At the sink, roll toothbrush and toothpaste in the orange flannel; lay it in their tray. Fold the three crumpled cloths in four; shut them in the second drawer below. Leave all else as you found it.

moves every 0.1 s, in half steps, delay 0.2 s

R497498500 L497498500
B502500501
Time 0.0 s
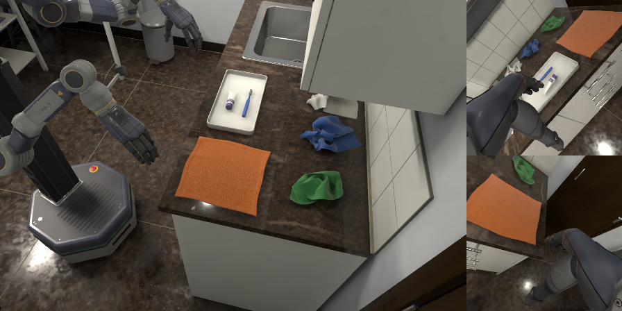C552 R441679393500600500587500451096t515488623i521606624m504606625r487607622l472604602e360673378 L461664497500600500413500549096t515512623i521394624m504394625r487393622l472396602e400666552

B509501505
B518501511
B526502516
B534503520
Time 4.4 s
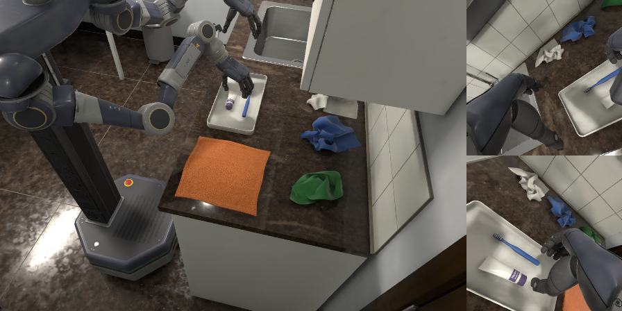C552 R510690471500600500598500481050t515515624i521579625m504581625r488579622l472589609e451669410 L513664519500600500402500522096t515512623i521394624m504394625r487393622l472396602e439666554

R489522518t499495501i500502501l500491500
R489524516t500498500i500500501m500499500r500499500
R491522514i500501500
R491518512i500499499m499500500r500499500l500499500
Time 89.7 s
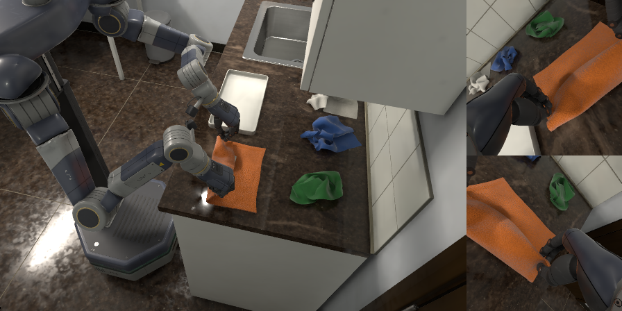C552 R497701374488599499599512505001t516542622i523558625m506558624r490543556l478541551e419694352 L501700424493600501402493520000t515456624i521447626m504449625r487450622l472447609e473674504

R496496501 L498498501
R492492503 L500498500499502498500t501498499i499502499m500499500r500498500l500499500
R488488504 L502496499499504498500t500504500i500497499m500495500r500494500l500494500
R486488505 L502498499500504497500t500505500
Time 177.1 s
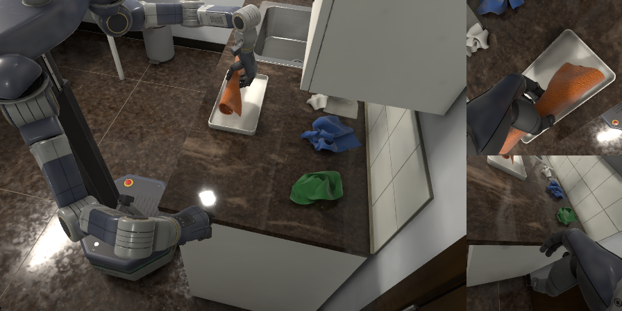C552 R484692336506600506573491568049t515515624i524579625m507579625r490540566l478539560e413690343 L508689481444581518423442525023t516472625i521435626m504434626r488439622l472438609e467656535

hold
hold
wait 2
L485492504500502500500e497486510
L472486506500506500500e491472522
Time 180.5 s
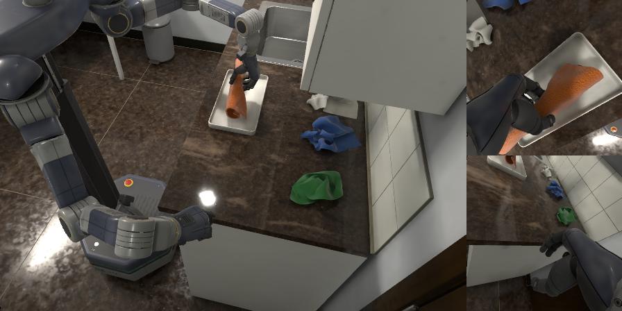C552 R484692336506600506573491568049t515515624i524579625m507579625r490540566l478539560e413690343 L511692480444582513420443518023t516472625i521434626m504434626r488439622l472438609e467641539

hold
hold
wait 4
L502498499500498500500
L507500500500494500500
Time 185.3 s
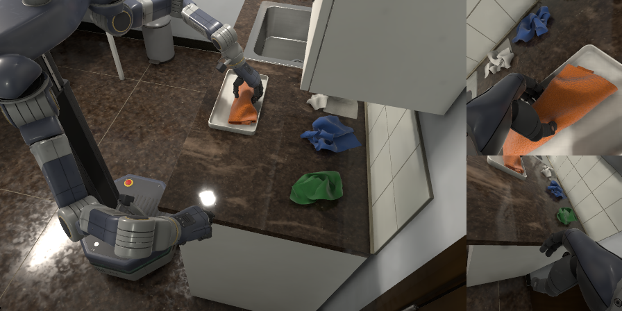C552 R484692336506600506573491568049t515515624i524579625m507579625r490540566l478539560e413690343 L519706479490599503405489529048t515485624i521423626m504423626r487422621l472420609e454654550

Lt500505500i500494500m500494500r500494500l500496500
L497498502499500498500t500502500i500497500m500497500r500497500l500497500
L497498502499500498500t500506500i500494500m500494500r500494500l501496500
L497496500499500496500t500504500i500497500m500497500r500497500l500496500
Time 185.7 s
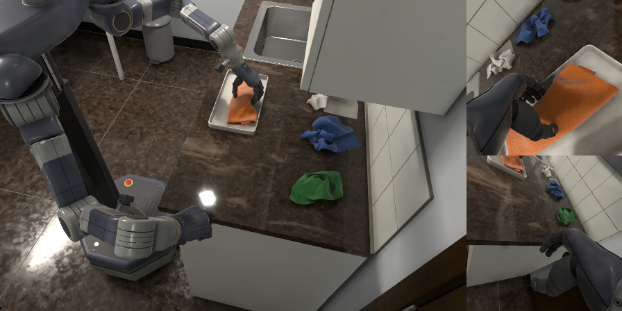C552 R484692336506600506573491568049t515515624i524579625m507579625r490540566l478539560e413690343 L519706479492600503405492529058t515490625i521417626m504417626r487416622l472415609e453654550

L497492500t500504500i500496500m500496500r500496500
L497488500499500498500t500503500i500497500m500497500r500497500l500497499
L498482501499500498500
L498478501500500497500t500502500i500498500r500498500
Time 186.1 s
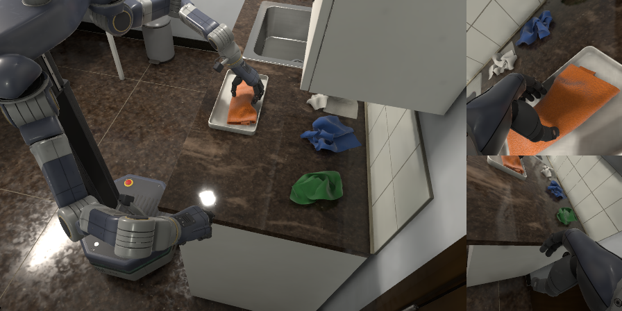C552 R484692336506600506573491568049t515515624i524579625m507579625r490540566l478539560e413690343 L519705479494600502404494529066t515494625i521413626m504413626r487412622l473411609e452655551

L496474501499500496500e499482506
L497470500t500499500i500501500m500501500r500501500l500501500e501484504
L503464500497500492500t501497500e498488504
L507458500496500488500t500498500i500502500m500503500r500503500l500502501
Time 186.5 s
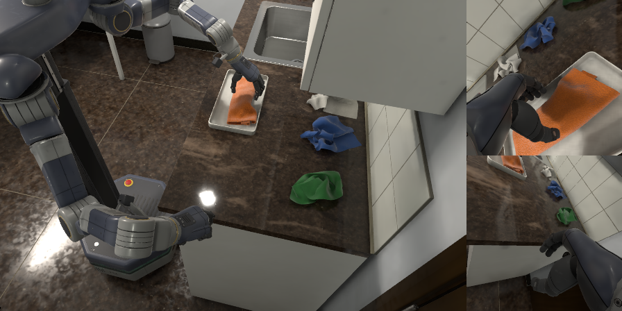C552 R484692336506600506573491568049t515515624i524579625m507579625r490540566l478539560e413690343 L519700479496600501404496529071t515496625i521410626m504410626r487409622l473408608e451652552

L511452502496500485500t500499500i500501500m500501500r500503500l500502501
L516450501495500484500t500494500i500503500m500502499r500504500l500504501
L516458501495500484500t500497500i500504500m500503500
L511468502495500486500t500501500i500499500m500501500
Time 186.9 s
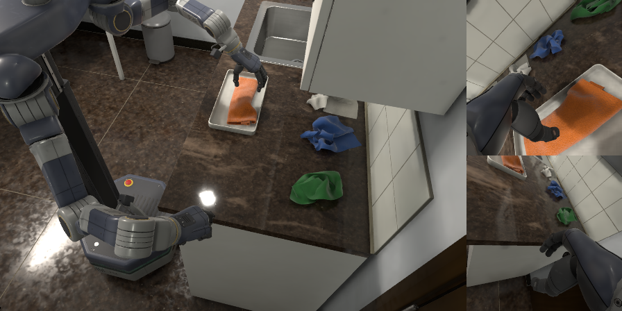C552 R484692336506600506573491568049t515515624i524579625m507579625r490540566l478539560e413690343 L521690479506600498404506529067t515494625i521412626m504412626r487413622l473411609e450650553

L506482501t500496500i500503500m500503500
Lt500499500i500502500m500501500
Lt500496500m500501500
Lt500501500
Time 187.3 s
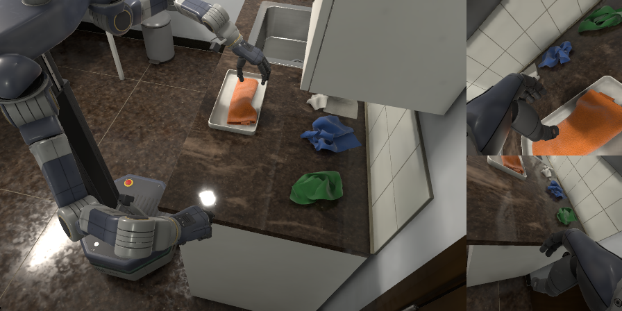C552 R484692336506600506573491568049t515515624i524579625m507579625r490540566l478539560e413690343 L524684479513599495405514528061t515490625i521415626m504415625r487415622l473413610e449650554

hold
Lt500504500i500497500m500499500r500502500
Lt500510501i501493501m501493501r500516495l500506500
Lt500514500i502484500m502486501r501538478l504532494
Lt501515499i502485499m502482500r502540459l507547473
L497498500t500513498m502485499r503526457l505536457
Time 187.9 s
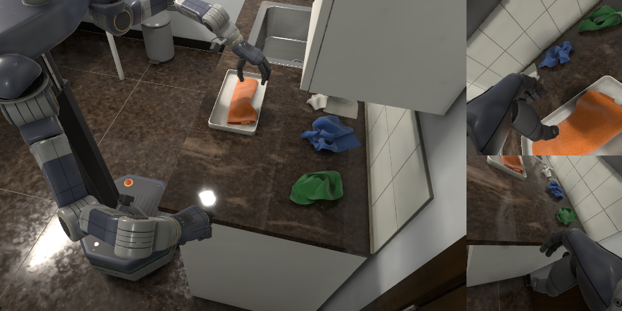C552 R484692336506600506573491568049t515515624i524579625m507579625r490540566l478539560e413690343 L524684478513599496405514528062t515492625i521414626m504415625r487416621l473414610e449650554

Li501495499r502509471l503515461
Li501497499l500501477
Li500497500r500500496l500500493
L500500500502500499500t500498501i500501501m500503500r500499495l500499496
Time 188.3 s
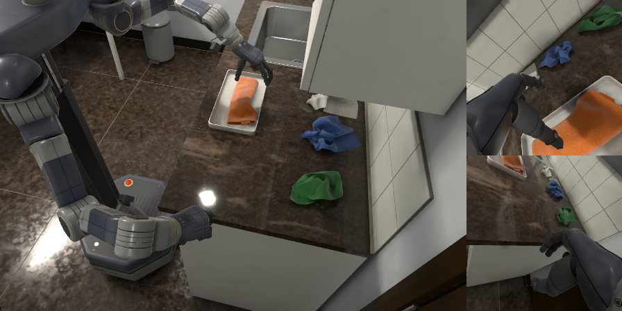C552 R484692336506600506573491568049t515515624i524579625m507579625r490540566l478539560e413690343 L524684478513599495405514528096t515511623i523397625m506394626r490460574l479462569e449650554

L505500494503504498500
L511500484504510499500t500495501i500505501m500504500
L517500477506514498500t500495501i500501500m499500500
L524500472508516497500t500491502i500503501m500502500r500500498l500500499e529488483
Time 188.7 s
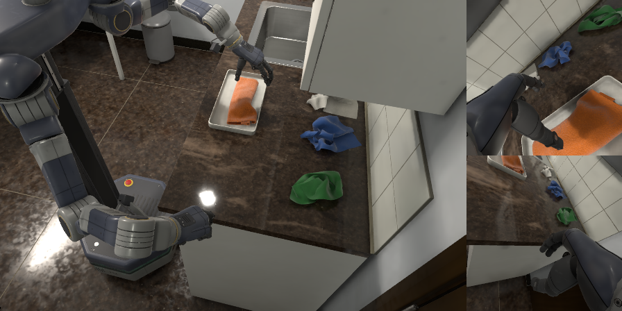C552 R484692336506600506573491568049t515515624i524579625m507579625r490540566l478539560e413690343 L525685478514599497406514530096t515510624i524397625m507396625r490460567l479461560e450650553

L527500467508518497500t500497500i500504500m500505500r499500500e536484475
L529500465509520496500t500496500i500505500m500505500r500500501e537488472
L531500461509524496500m500505500r500500501e537490469
L532502460511524494500t500497500i500503500m500505500e537490466
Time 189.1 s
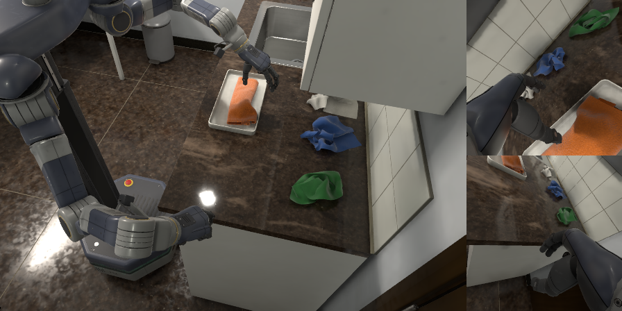C552 R484692336506600506573491568049t515515624i524579625m507579625r490540566l478539560e413690343 L529685473515599500409514540090t515503625i524400626m506398625r490460565l479461559e456647549

L532502460511526494500t500497500i500504500m500505500
L534504462511526494500t500497500i500504500m500505500
L534504462511526494500t500497500i500504500m500505500
L532504463509526496500t500493500i500504500m500505500
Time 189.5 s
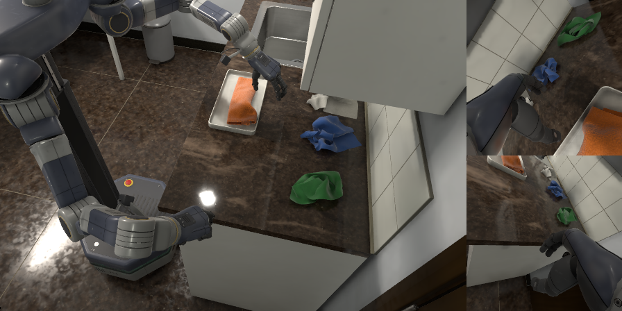C552 R484692336506600506573491568049t515515624i524579625m507579625r490540566l478539560e413690343 L538686463519598505420512559079t515500625i523406626m506406625r490460566l478461559e464645542

L530502467508524494500t500497500i500504500m500505500
L527504469508524494500t500494500i500504500m500505500
L525506471508524494500t500497500i500504500m500505500e522498466
L524508472508524494500t500494500i500504500m500505500
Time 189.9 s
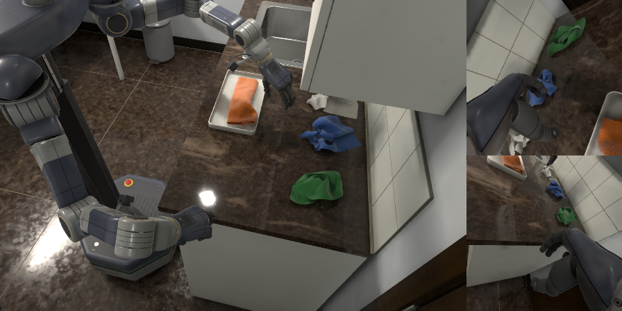C552 R484692336506600506573491568049t515515624i524579625m507579625r490540566l478539560e413690343 L546687455524597509434510574068t515494625i523411626m506412625r490460566l478461559e471645534

L527510472508524494500t500497500i500504500m500505500
L527514472508526494500t500494500i500504500m500505500
L525516473508528491500t500497500i500504500m500505500
L525518473508528491500t500497500i500505500m500505500
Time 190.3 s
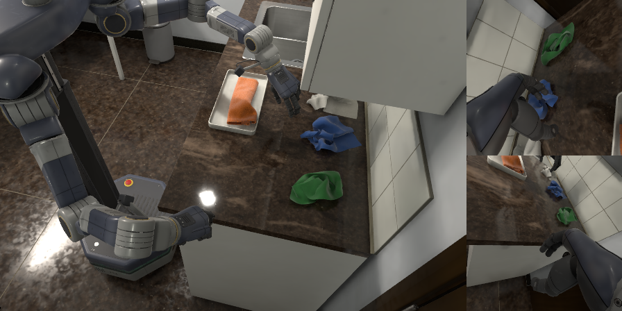C552 R484692336506600506573491568049t515515624i524579625m507579625r490540566l478539560e413690343 L552689448529595510449507586057t515489625i523416626m506418625r490460566l478461559e475645526

L523518475507526492500t500497500i500505500m500505500
L520516477505524494500t500496500i500505500m500505500
L518516481505522494500t500496500i500505500m500504500
L515514483505520494500t500495500i500506500m500505500
